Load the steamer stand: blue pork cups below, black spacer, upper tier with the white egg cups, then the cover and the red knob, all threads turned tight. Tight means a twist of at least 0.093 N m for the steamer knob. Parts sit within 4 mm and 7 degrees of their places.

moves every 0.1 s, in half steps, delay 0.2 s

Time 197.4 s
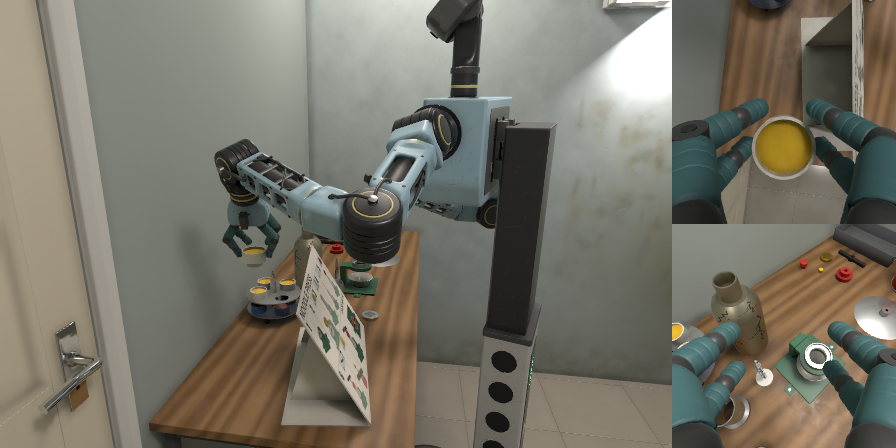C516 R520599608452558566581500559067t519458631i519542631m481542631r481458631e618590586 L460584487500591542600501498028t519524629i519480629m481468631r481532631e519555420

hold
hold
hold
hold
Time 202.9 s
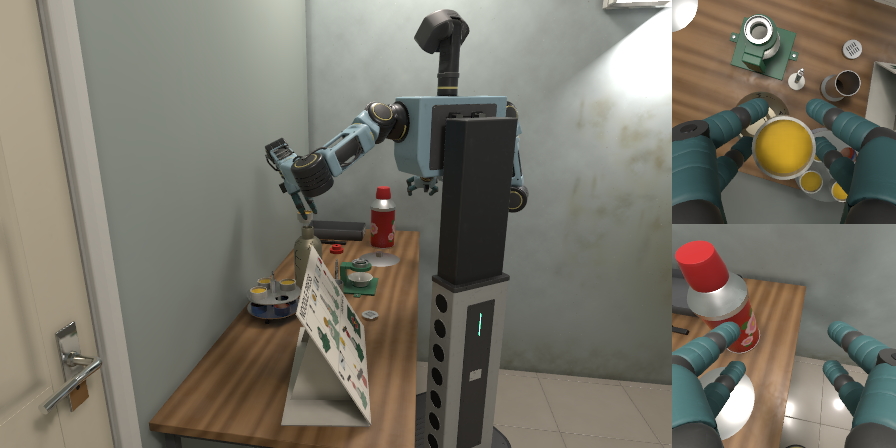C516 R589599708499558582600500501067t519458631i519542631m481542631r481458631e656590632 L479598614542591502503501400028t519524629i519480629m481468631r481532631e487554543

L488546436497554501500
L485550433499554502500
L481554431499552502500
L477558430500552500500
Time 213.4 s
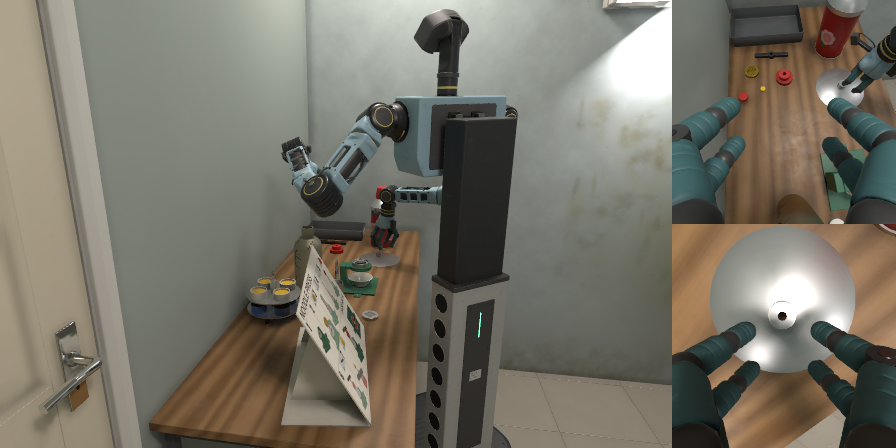C516 R552655701492599512583500556042t519471631i519529631m481529631r481471631e620587655 L479583665518565574597499477067t519541631i519458631m481458631r481542631e492572556

L484482565513468501500
L491488542508478501500
hold
R501498498
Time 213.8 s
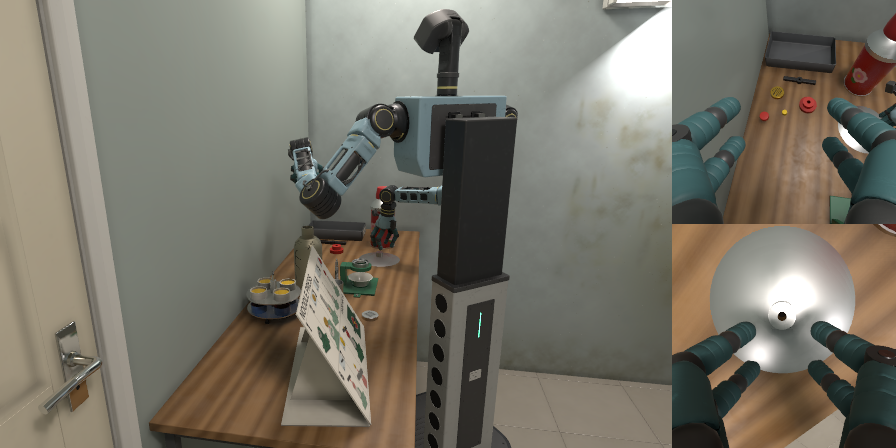C516 R552655701492599512583500556042t519471631i519529631m481529631r481471631e620587655 L475579677502559581600500497067t519542631i519458631m481458631r481542631e491575564

L503498499502500501500
hold
hold
hold
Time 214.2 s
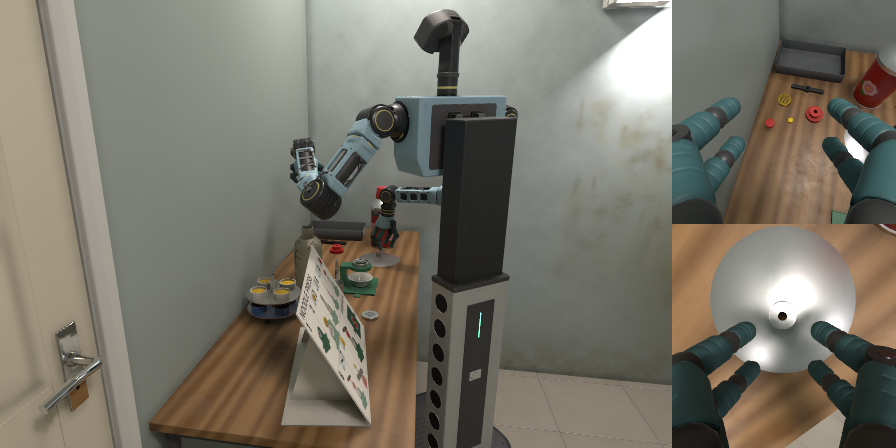C516 R551655701492599512583500556042t519471631i519529631m481529631r481471631e620587655 L475579679500558582600500501067t519542631i519458631m481458631r481542631e492575564

R502516501
R499532502
R499546502 L503498499
R499548502
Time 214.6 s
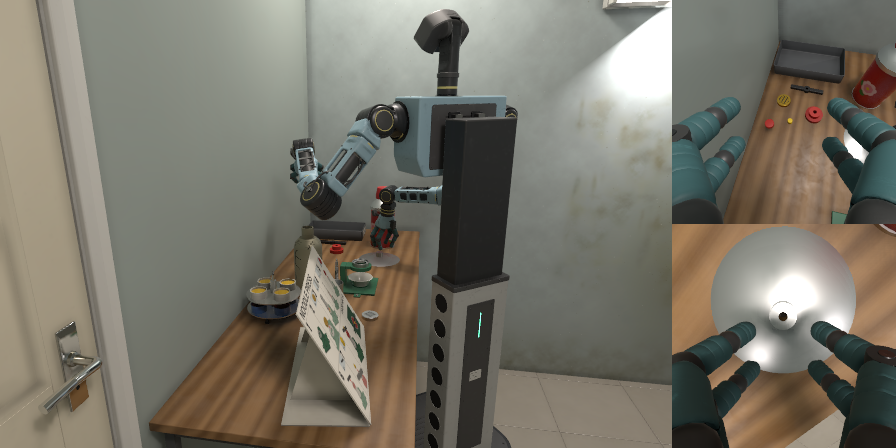C516 R551657701492599512583500556042t519471631i519529631m481529631r481471631e619587655 L475579679500558582600500500067t519542631i519458631m481458631r481542631e492575564

R502544501
R502536501
R503524499
hold
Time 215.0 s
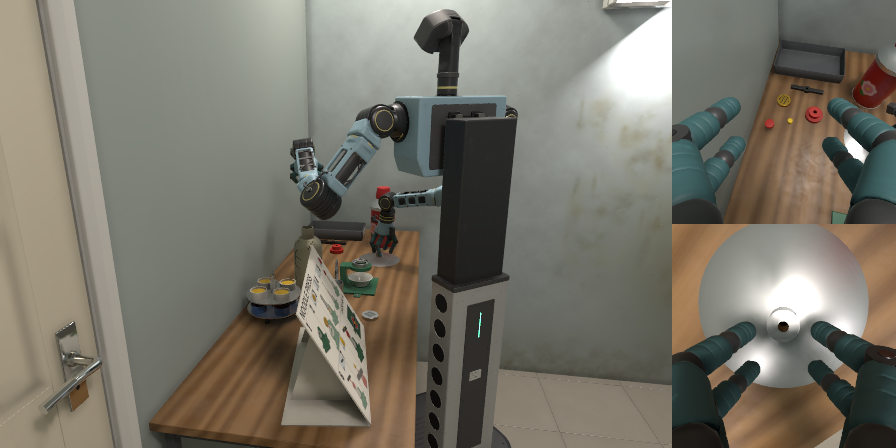C516 R551663701492599511583500556042t519471631i519529631m481529631r481471631e617586656 L475579679500558582600500500067t519542631i519458631m481458631r481542631e492575565

R503504499
Rt500505500i500495500m500495500r500504500
hold
Ri500495500m500495500r500505500
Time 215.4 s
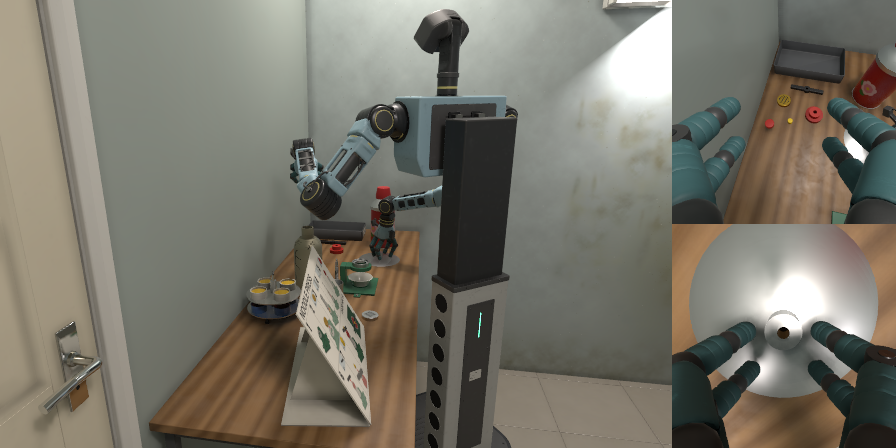C516 R551667701492599512583500556041t519471631i519529631m481529631r481471631e616586656 L475579679500558582600500500067t519542631i519458631m481458631r481542631e492575564

Rt500505500i500495500m500495500r500504500
Ri500495500m500495500r500504500
Rt500504500i500495500m500495500r500504500
Rt500504500i500495500m500495500r500504500
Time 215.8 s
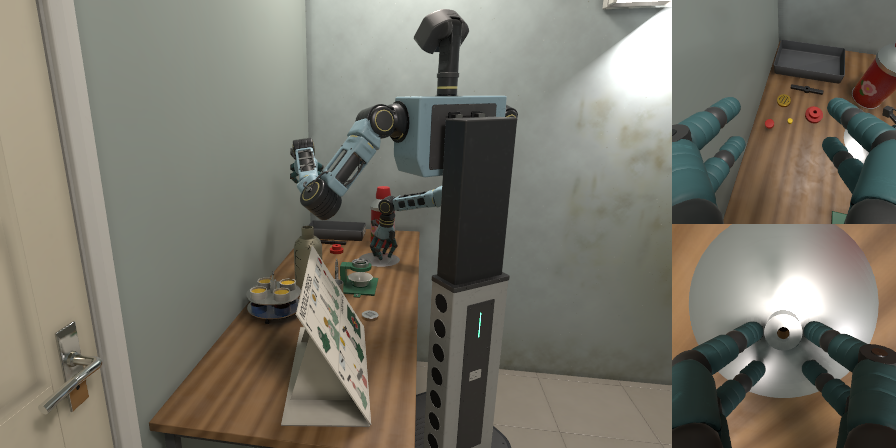C516 R551667701492599512583500556027t519478631i519522631m481522631r481477631e616586656 L475579679500558582600500500067t519542631i519458631m481458631r481542631e492575564

Rt500499500i500500499m500495500r500504500
Rt500499500i500501500m500495500r500504500
Rm500495500r500504500
Rm500495500r500501500
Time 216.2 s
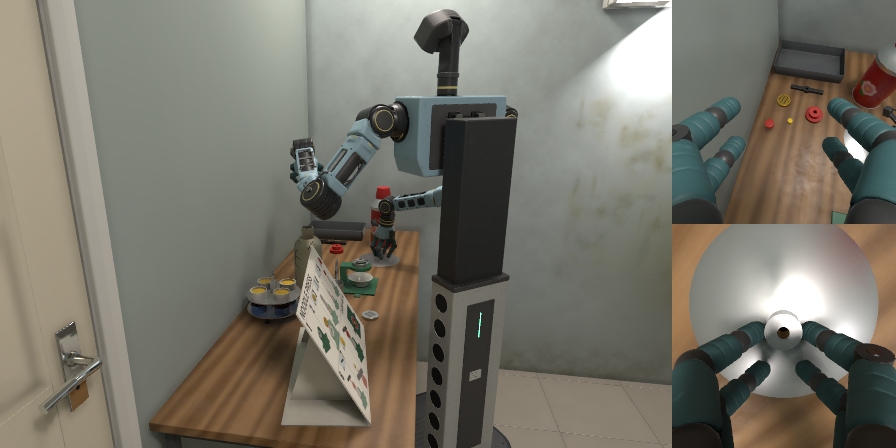C516 R551667701492599512583500556027t519478631i519521631m481516631r481481631e616586656 L475579679500558582600500500067t519542631i519458631m481458631r481542631e492575564

Rm500495500r500498500
Rm500495500
Rm500495500
Rm500495500
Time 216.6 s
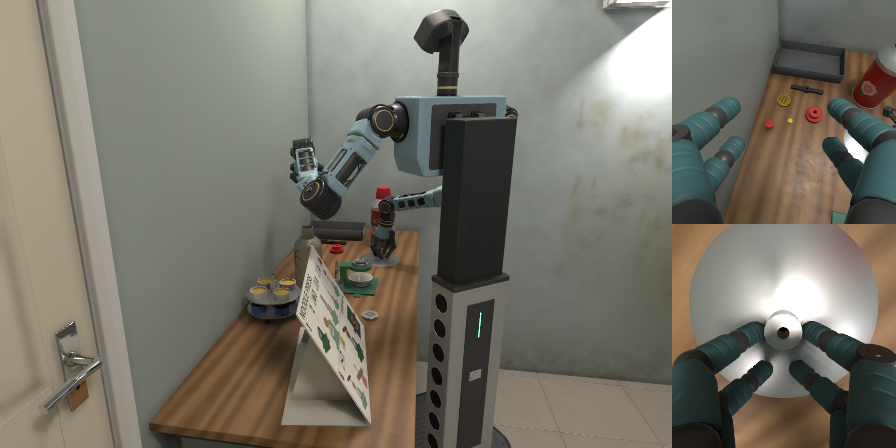C516 R551667701492599512583500556027t519478631i519521631m481511631r481481631e616586656 L475579679500558582600500500067t519542631i519458631m481458631r481542631e492575564

Ri500499500m500495500
Rt500505499i500491498m500494497r500507498
Rt500514495i500478492m500482490r500521492
Rt499500500i500499500m500499501r500504501
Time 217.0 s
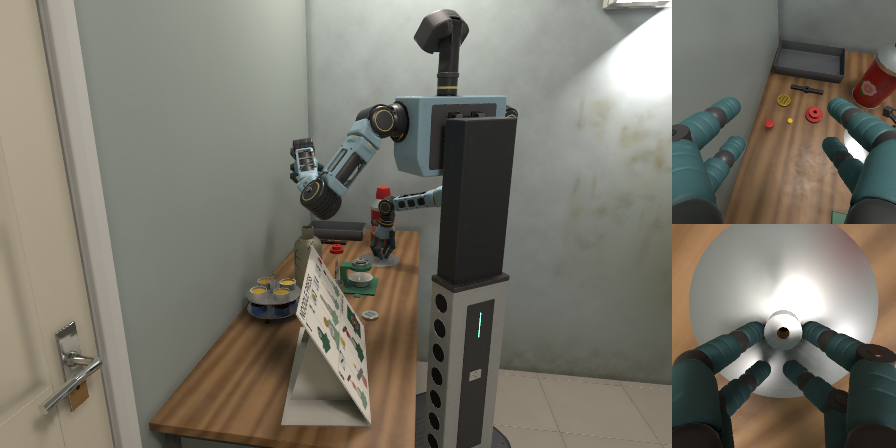C516 R551667701492599512583500556025t519479631i519520631m481505631r481481631e616586656 L475579679500558582600500500067t519542631i519458631m481458631r481542631e492575564

Rt500499500i500501500r500500502
Rr500500502
Rr500503501
Rr500504500
Rr500505500
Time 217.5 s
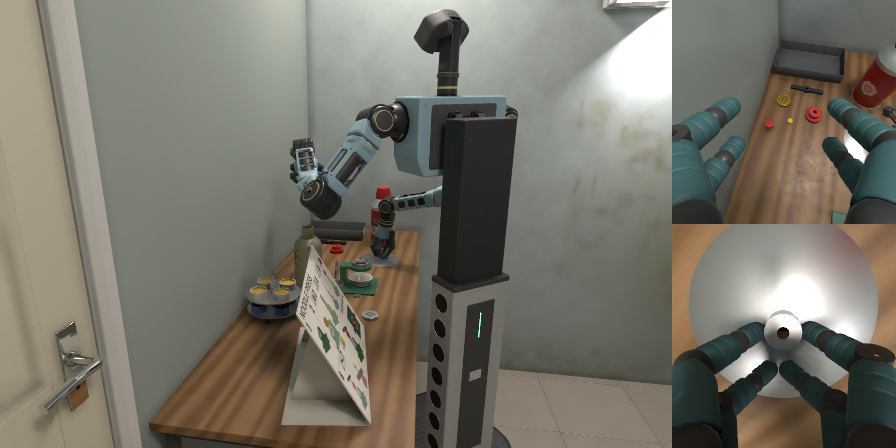C516 R551667701492599512583500556026t519478631i519521631m481504632r481489631e616586656 L475579679500558582600500500067t519542631i519458631m481458631r481542631e492575564

Rr500505500
Rm500500499r500505500
Rt500502499i500495498m500494497r500505498
Rt500511497i500482494m500481490r500517491
Rt500519492i500470486m500470480r500527482
Rt500522490i500467482m500467475r500532477
Rt500522490r500531478
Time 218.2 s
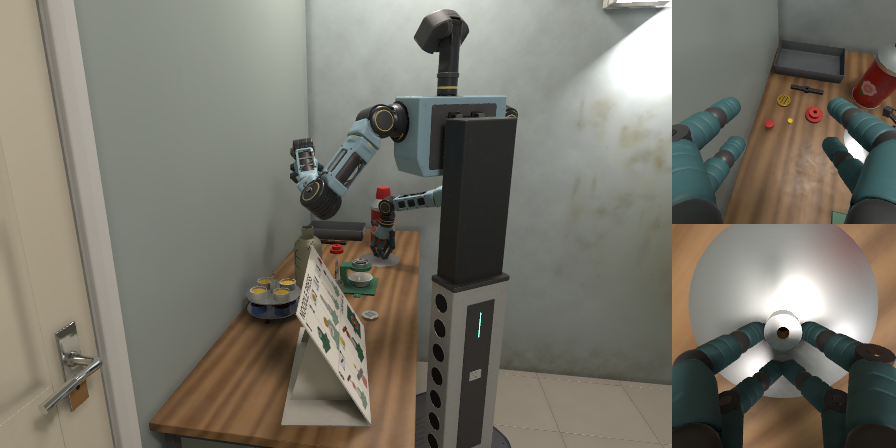C516 R551667701492599512583500556023t519479630i519519631m481504631r481492631e616586656 L475579679500558582600500500067t519542631i519458631m481458631r481542631e492575564

Rt500521491m500467476
Rt500515494i500475488m500474483r500524485
Rt500509498i500484494m500482491r500516492
Rt500508498i500485494m500483491r500515492
hold
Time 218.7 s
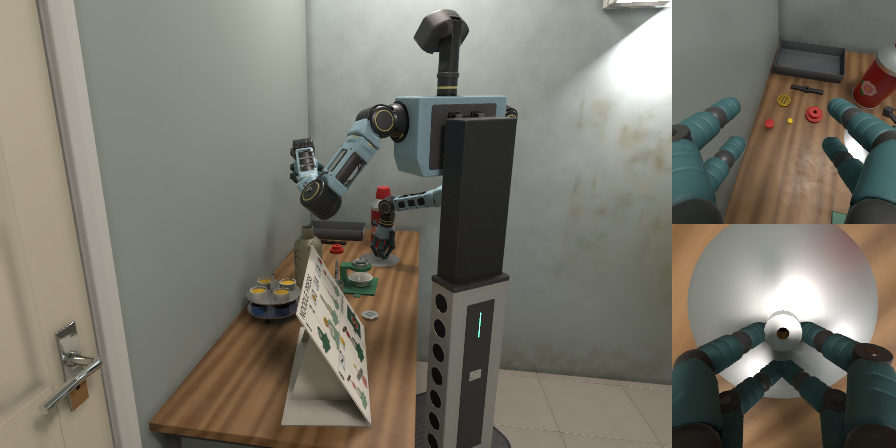C516 R551667701492599512583500556020t519481630i519518631m481503631r481493631e616586656 L475579679500558582600500500067t519542631i519458631m481458631r481542631e492575564

Rt500510497
hold
R503496499
R503492499
R503490499
R503488499
R503486499
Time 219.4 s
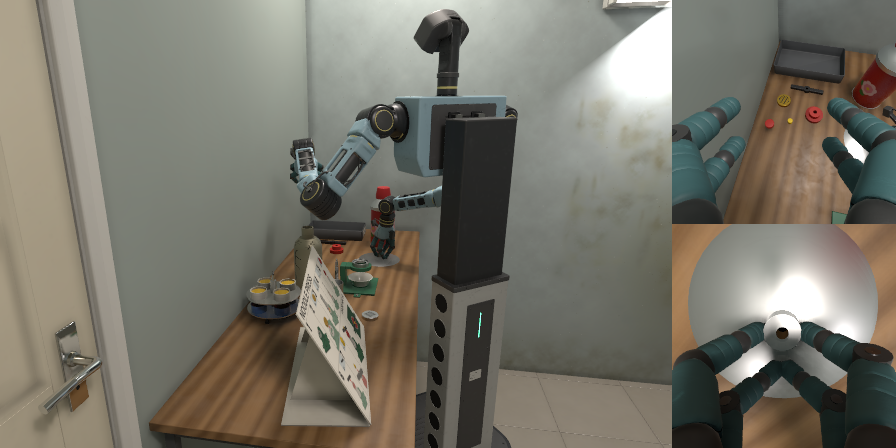C516 R551666701492599512583500556021t519480630i519518631m481503631r481492631e616586656 L475579679500558582600500500067t519542631i519458631m481458631r481542631e492575564

R503488499
R503490499
R503494499t500512496i500482493m500480488r500519490
Rt500515495i500478491m500477486r500522488
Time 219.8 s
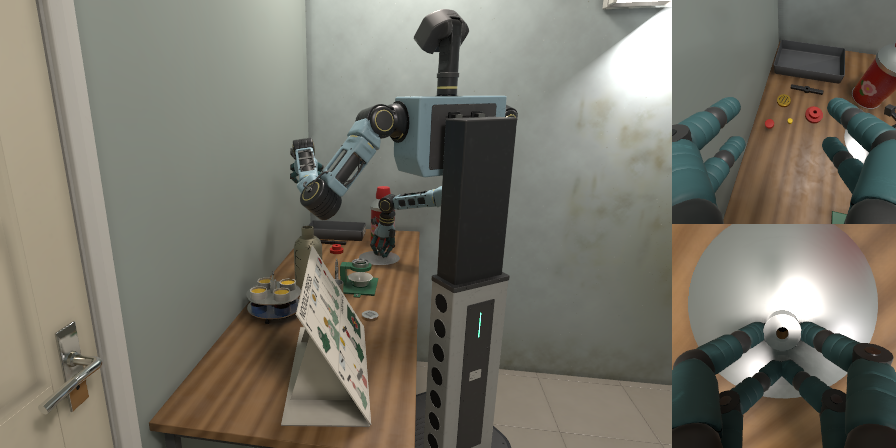C516 R551664701492599512583500556021t519480630i519518631m481503631r481492631e617586656 L475579679500558582600500500067t519542631i519458631m481458631r481542631e492575564

Rt500517494i500475489m500474483r500525485
Rt500519492i500472486m500471480r500528482
Rt500521491i500467482m500467476r500532478 L503498499500498500500
R503494499 L504498500500490500500
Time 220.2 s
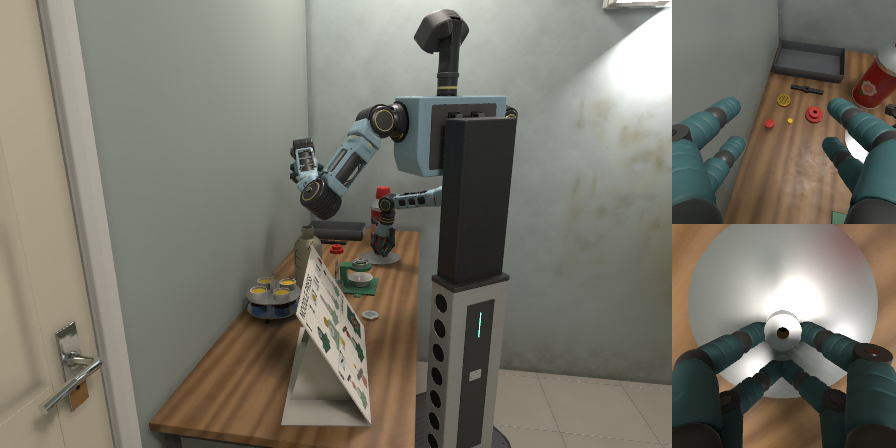C516 R551664701492599512583500556021t519481630i519518631m481503631r481493631e617586656 L475579679500558582600500500067t519542631i519458631m481458631r481542631e492575564

R503488499 L505498498500480500500
R503476497m500468476 L507498499500468500500
R508460492e518508499 L509498499500458500500
R523442475 L509498499500454500500
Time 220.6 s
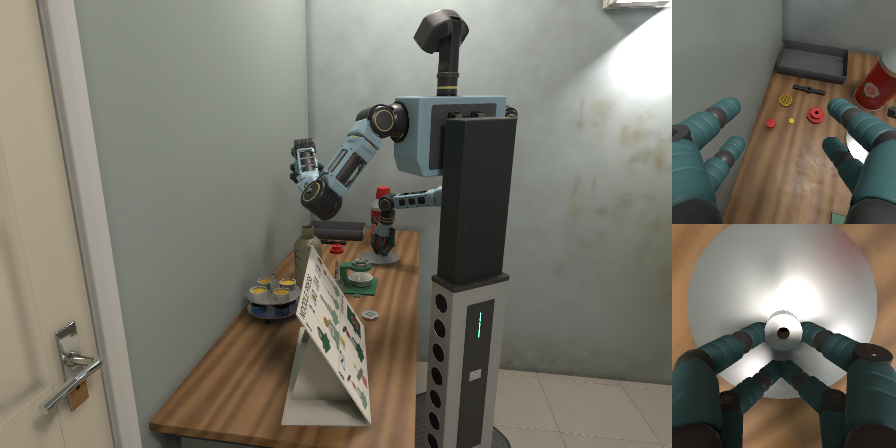C516 R551663701492599512583500556020t519481630i519518631m481502631r481493631e617586655 L475579679495558582600500507067t519542631i519458631m481458631r481542631e494577565

R538428455 L509496499502452501500
R558424433 L507496499501458503500
R568424420 L507494499501464503500
R576428412
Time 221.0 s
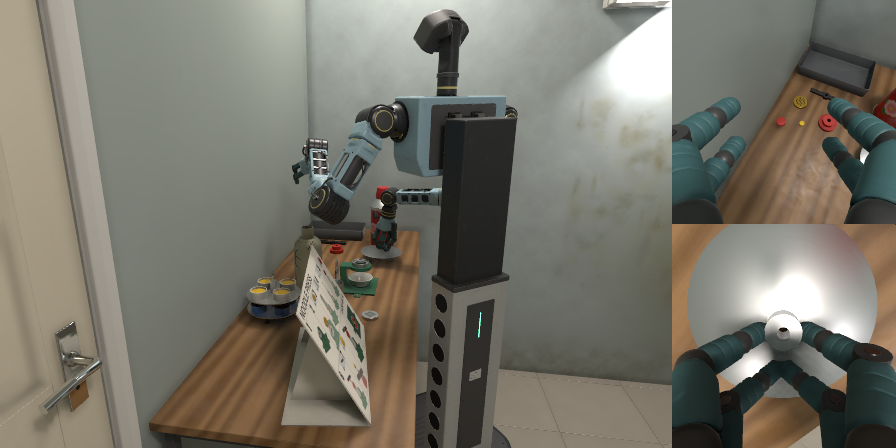C516 R554654697492599512583500556020t519481630i519518631m481502631r481493631e626590651 L475579679475558578595500531067t519542631i519458631m481458631r481542631e500582569

R577430409e582512443 L503498499500488500500
R577430409e581506445
R577430409e579500446
R577430409e577494446
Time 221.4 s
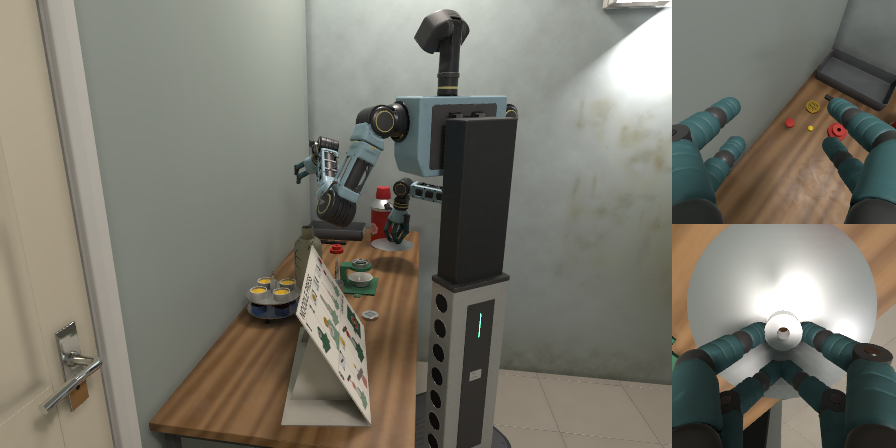C516 R566643684491599512583500556020t519481630i519518631m481502631r481493631e640592641 L475579679465557574590500543067t519542631i519458631m481458631r481542631e502584572

R577428409e574488448
R574428412e568484451
R570430416e562482456
R558438429e552482463 L503498499
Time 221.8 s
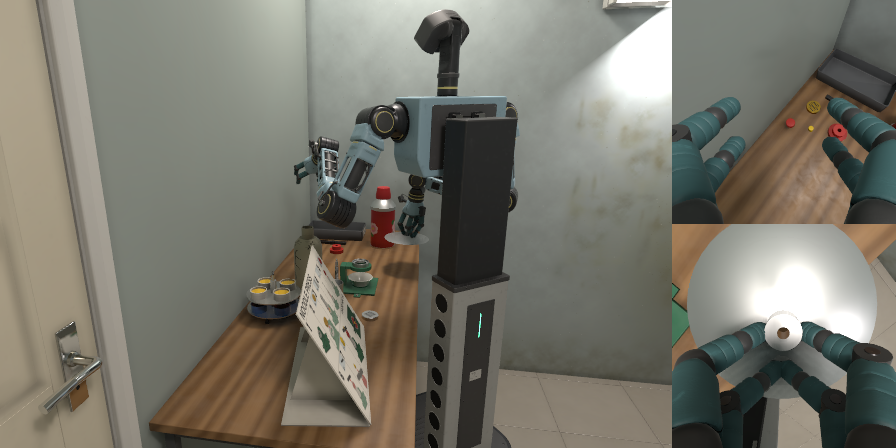C516 R577631669491599512583501556020t519481630i519518631m481502631r481493631e653591632 L475579679465557574590500543067t519542631i519458631m481458631r481542631e502585572

R545448443e539484473
R530466465
R517484481
hold
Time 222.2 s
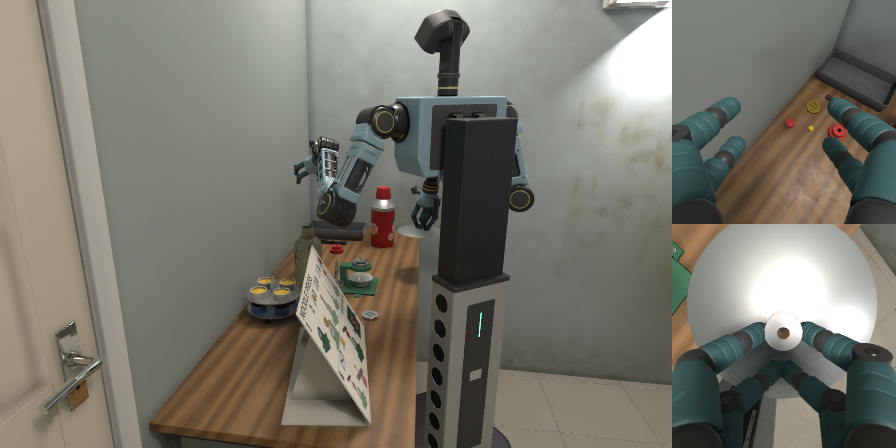C516 R586621658491599512583501556020t519481630i519518631m481502631r481493631e661588627 L475579679465557574590500543067t519542631i519458631m481458631r481542631e502584572

hold
hold
hold
hold
hold
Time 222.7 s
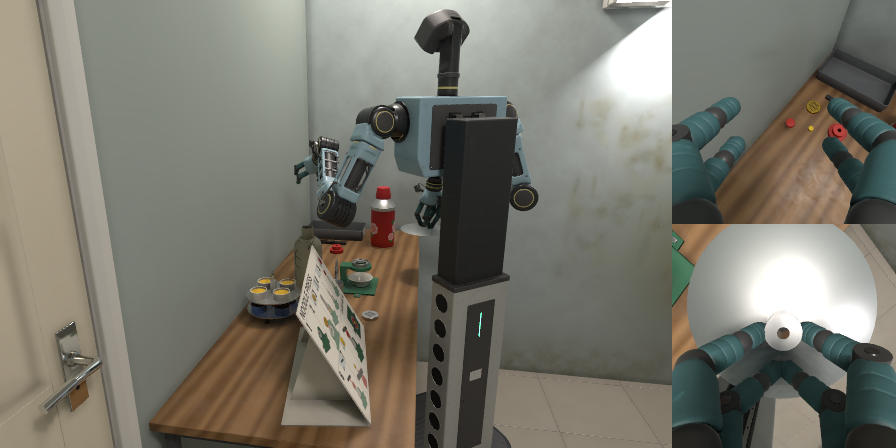C516 R587620657492599511583500556020t519481630i519518631m481502631r481493631e661588626 L475579679465557574590500543067t519542631i519458631m481458631r481542631e502584572

L502500496
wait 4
B500500501
B500500506
B501499513
